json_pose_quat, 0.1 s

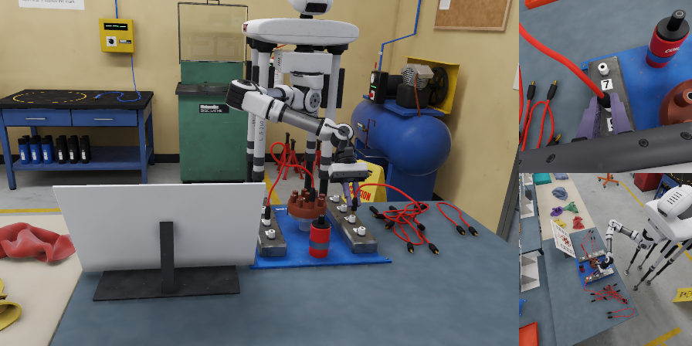R 777 36 116, 67 3 -75, 2 -100 -2, 15. Base. Camera 1870 -416 605, -93 14 -33, 14 99 4
{"arm": {"position": [0.777, 0.036, 0.116], "rotation": [0.013, -0.934, -0.004, -0.356], "gripper": 0.015}, "base": [0.000, 0.000, 0.000]}

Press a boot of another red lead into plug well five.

{"arm": {"position": [0.777, 0.036, 0.109], "rotation": [0.012, -0.934, -0.004, -0.358], "gripper": 0.000}}
